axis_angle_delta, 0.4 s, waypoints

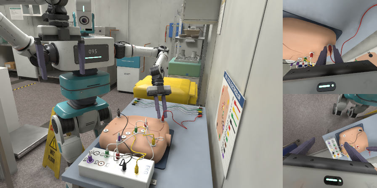R 370 -239 373, 0 0 -100, 0 100 0, 128. L 491 206 101, 50 -28 -82, 49 87 0, 25. Base. Camera 1048 -482 538, -68 65 -34, 68 73 3

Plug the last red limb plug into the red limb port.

right position: 0.0 0.0 0.0
left position: -2.1 2.2 5.9; rotation: 0.42 0.65 -0.63 11.5
base: 0.0 0.0 0.0
